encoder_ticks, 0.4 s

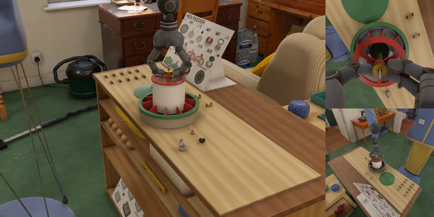R joints 114 43 -133 121 -59 2 -169, 642 -268 182, 0 0 -100, 87 -49 0, 31, tips 0 -28 159, 15 26 160, -15 26 160. Torso joints 783. Base. Camera 66 -1439 706, 38 81 -46, 90 -43 -1
3345,2533,535,3421,1377,2071,129,31,0,-28,159,15,26,160,-15,26,160,783,0,0,2048

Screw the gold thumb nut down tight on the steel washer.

3318,2550,576,3418,1345,2063,136,21,0,-25,159,15,19,160,-15,19,160,785,0,0,2048
